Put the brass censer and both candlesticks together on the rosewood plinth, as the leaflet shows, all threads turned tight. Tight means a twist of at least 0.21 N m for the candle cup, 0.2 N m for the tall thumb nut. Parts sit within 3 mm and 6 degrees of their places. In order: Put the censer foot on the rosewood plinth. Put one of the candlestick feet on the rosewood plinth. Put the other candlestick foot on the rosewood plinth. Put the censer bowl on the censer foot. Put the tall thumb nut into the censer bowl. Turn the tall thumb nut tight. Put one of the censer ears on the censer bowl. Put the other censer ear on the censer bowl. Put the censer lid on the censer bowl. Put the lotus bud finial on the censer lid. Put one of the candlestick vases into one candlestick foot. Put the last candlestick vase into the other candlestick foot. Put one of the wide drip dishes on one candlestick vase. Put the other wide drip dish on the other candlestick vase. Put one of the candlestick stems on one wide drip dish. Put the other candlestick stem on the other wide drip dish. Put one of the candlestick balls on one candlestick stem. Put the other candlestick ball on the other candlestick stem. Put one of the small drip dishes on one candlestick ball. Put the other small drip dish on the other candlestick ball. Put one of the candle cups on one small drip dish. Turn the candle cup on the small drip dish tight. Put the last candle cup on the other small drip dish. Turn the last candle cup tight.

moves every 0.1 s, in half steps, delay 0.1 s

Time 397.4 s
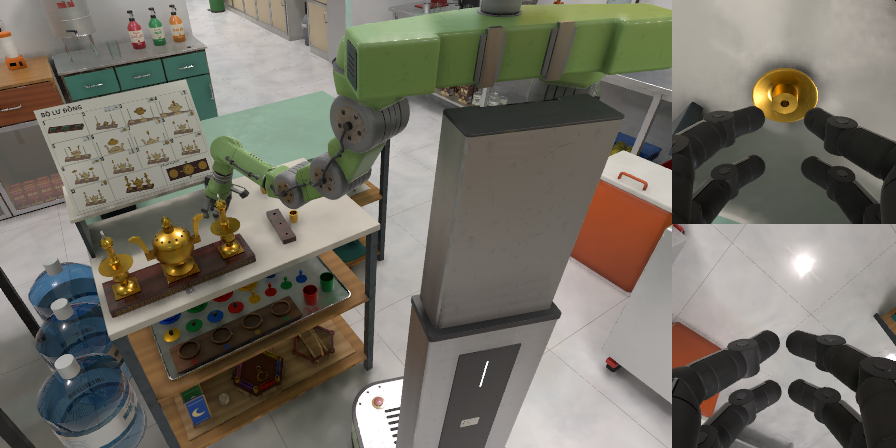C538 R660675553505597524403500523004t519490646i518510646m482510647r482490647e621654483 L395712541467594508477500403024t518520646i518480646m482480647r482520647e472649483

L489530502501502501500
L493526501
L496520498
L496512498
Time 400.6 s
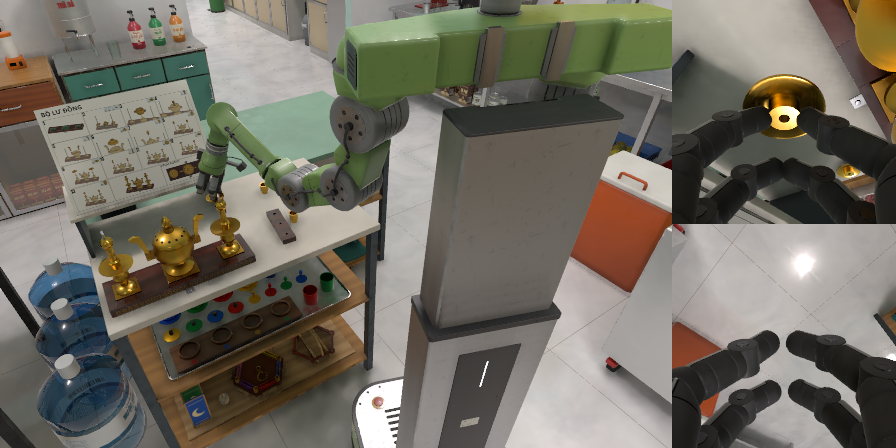C538 R659675553506597524403500523004t519490646i518510646m482510647r482490647e621654483 L400677525465594503493500400015t519515646i518484647m482494644r482506644e476647476

L532408431499486499500
L531414430497486500500
L530422431497484500500
L525450443497484497500
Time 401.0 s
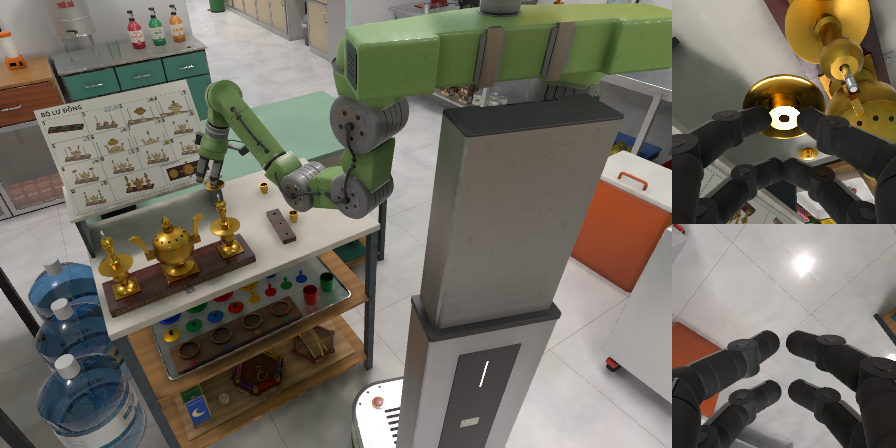C538 R659675553506597524403500523004t519490646i518510646m482510647r482490647e621654483 L406661513465594500501500400015t519515646i518484647m482494644r482506644e479643472

L518482460497486497500
L508514476499490499500
L502530490
L500526497i501514494
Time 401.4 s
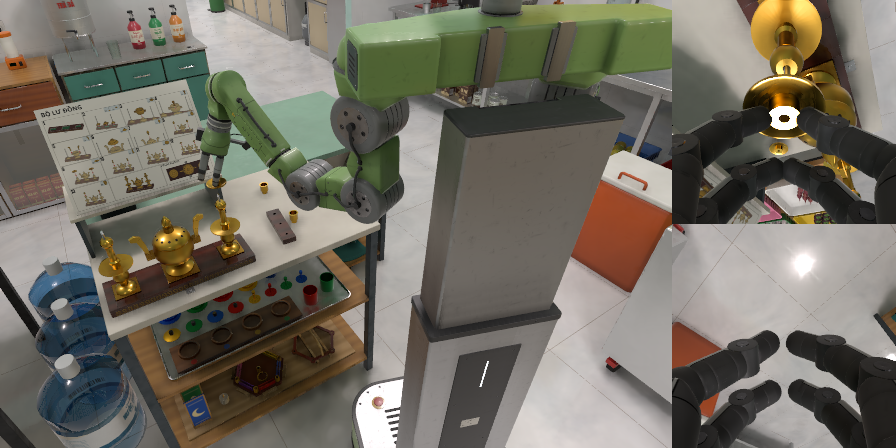C538 R660675553505597524403500523004t519490646i518510646m482510647r482490647e621654483 L410656505466594496511500401015t519515646i518484647m482494644r482506644e482641469

Li501514494
Li501514494
Li502514494
Li502514494
